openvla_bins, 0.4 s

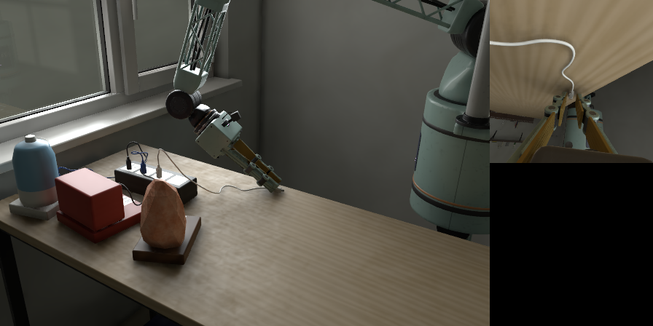R 75 52 1407, 74 67 7, 27 -39 88, 25. Base. Camera 643, 1 -92 -40

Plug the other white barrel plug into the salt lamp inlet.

128 131 129 128 128 128 36 128 128 128
